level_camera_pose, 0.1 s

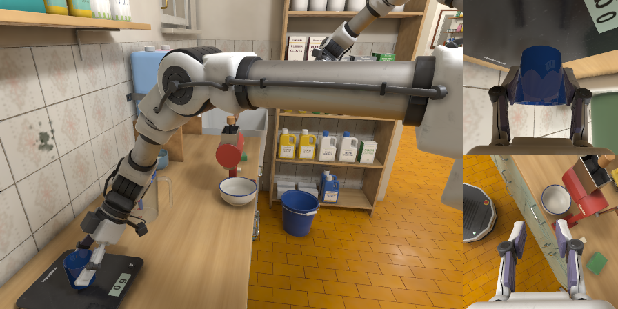R 235 192 905, -51 72 -47, -81 -21 56, 40. L -326 474 446, -48 77 -42, 65 0 -76, 54. Camera 537, 1 40 92, 100 -1 0
R559548476449572453419479556040 L419618361452577458565500424054

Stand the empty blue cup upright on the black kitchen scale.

L419622362451577458565499424044
